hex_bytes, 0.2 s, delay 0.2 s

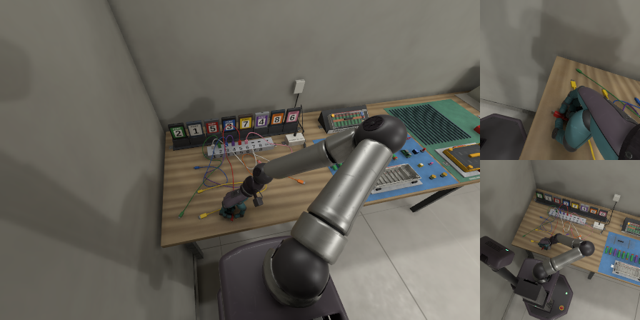R -28 755 288, 1 94 -34, -100 0 -3, 3, tips 17 34 107, 18 59 106, 6 43 74, -10 40 67, -22 39 60. Base. Camera 762, 0 79 61, 100 0 0

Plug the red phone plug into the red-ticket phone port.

7F181B81E800800800F528008008007FC80F80E800800800800800800800800800800800800
